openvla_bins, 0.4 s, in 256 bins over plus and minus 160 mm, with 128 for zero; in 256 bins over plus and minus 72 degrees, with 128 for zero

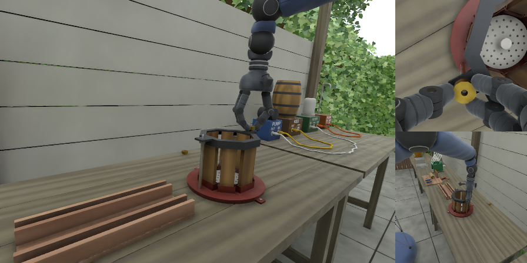R 184 -24 706, -6 98 20, -99 -3 -14, 15, tips 0 -19 176, 15 21 177, -15 16 177. Base. Camera 297, 6 -98 -20

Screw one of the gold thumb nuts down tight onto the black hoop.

130 128 126 124 200 143 0 128 128 128 128 127 128 128 128 128 128 128 128
